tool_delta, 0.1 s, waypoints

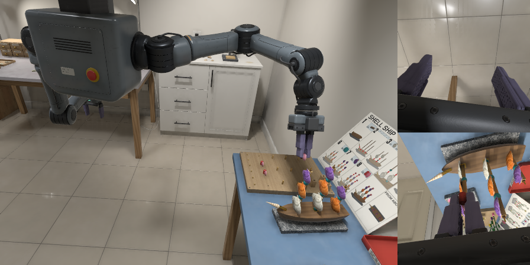R 360 428 622, 2 91 -42, 100 1 5, 11. L -621 720 1369, 0 100 0, -97 0 25, 94. Base. Camera 1430, 3 51 86, 100 -6 0

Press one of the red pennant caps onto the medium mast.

R427498504499500498489 L500500499500500500500 B500500500
